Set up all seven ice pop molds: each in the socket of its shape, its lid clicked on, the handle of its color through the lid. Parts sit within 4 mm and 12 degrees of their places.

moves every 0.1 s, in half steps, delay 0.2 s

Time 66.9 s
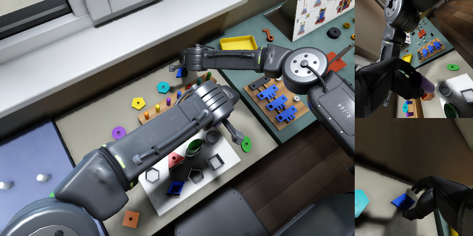C568 R516683378500600500486500599052t512507604i520571605m506571605r491534555l482533549e583609324 L538634307499600500434499425036t513486605i520437605m505438605r492464547l482465543e471569241

L503620495
R502498496 L503592495
L503560495
hold
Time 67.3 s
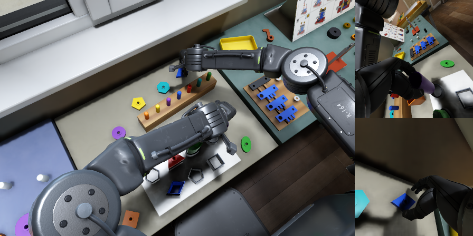C568 R516683379500600500486500599052t512507604i520571605m506571605r491534555l482533549e583609324 L540655307500600500433500426036t513486605i520437605m505438605r492464547l482465543e473576248

hold
hold
L501500498
hold
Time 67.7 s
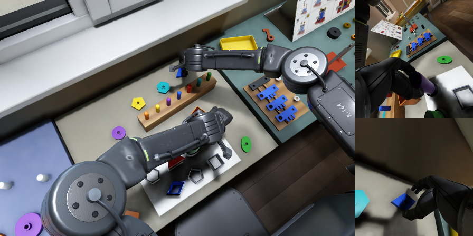C568 R516683378500600500486500599052t512507604i520571605m506571605r491534555l482533549e583609324 L541662307501600500433500426036t513486605i520437605m505438605r492464547l482465543e473581250

hold
hold
L499498497
L499500497
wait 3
R498512499 L499510497498500499500t500483497
R495526502t500503500i500498500m500497500 L498524499496500498500
R495540502t500509500i500492500m500492500 L498540499
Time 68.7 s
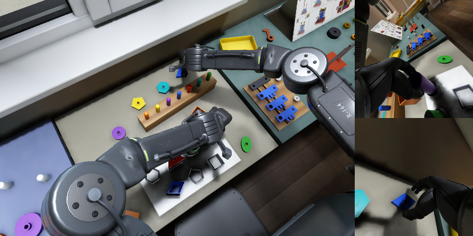C568 R516683378500600500486500599052t512507604i520571605m506571605r491534555l482533549e583609324 L540663307500600500433500426036t513486605i520437605m505438605r492464547l482465543e473581250

R496542500t500502500i500498500m500498500e483546485 L501548498
R501530498t501512499i499495500m500495499r500500499e491538491 L502546496
R502516496t500501500i500498500m500498500r501500500 L502534496
Rt500504500i500495500m500495500 L502520496
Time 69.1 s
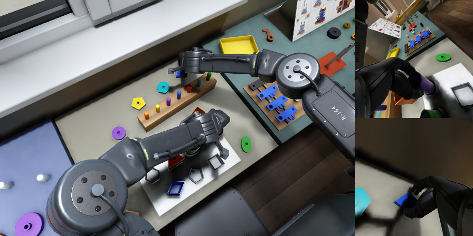C568 R515689379500600499486500599041t512512605i520566606m505566605r491534555l482533549e580613323 L540668307501600498433499426036t512486604i520437605m505437605r492464547l482465543e473585252

Rt500507499m500497499 Lt501485497m501506499
Rt502525494i499489498m499490497r500500498l500500499 L501502498
Rt504539485i498482495m499483494l500500498
Rt505541482i498480494m499481493r499500497l501500498
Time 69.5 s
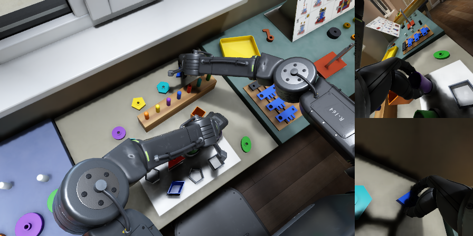C568 R515691379500600500486500599038t512514605i520565606m506565605r492534555l482533550e580616322 L540672307501600498433499426036t512486604i520437605m505437605r492464547l482465543e473589253

Rt505541482i498478494m499479493l501501498
Rt505539483r500500498l501501498
Rt504536485i498479495m500480494r500500498 Lt502484497
Rt503531489i498483496m500484495r500500498l500500498 Lt501492499i500504499m500503499
Rt502526492i499486497m500487496r500500498l500500498 L501498498t499500500i500501500m500501500
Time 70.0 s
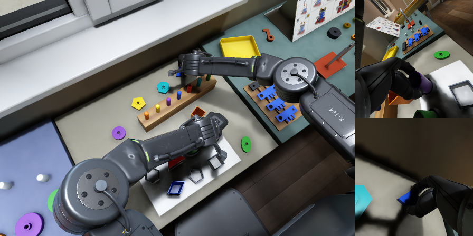C568 R515691379500600500486500599035t513517604i520565605m504564605r492534551l483534546e580616322 L540672307501600498433500426036t512486604i520437605m506437605r492464547l482465543e473589253

Rt502521494i499488498m500489497r500500498 L501496498t500501500i500499500m500499500
Rt501517496i500490499m500491498r500500498l500500498 Lt500502500i500498500m500498500
Rr500501498 Lt500502500i500498500m500497500
Rt501520495i499489498m500490497l500501499 L500498496t500502500i500497500m500497500
R503490495t502523494i499488498m500489497l500501499 L500490496t500505500i500495500m500494500r500502502l500500501
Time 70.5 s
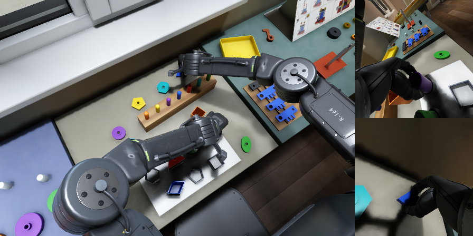C568 R515691379500600500486500599036t513516604i520565605m505564605r492534549l482534544e580616322 L540672307501600498433499426041t512488604i520435605m506435605r492464547l482465543e473589253

R504474493t502528492i498486497m500487496r500501499 L499476497t500504500i500495500r500501503l500502504e504472495
R506444487t503531490i498484497m500485496 L495452497i500496500m500495500r500502506l500501503
R511408481500498500500t503532489i498484496 L483422498500498500500t501504500i500495500m500495500
R513380469500492500500r499501499e549416526 L456414499500492500500r500500503l501501503
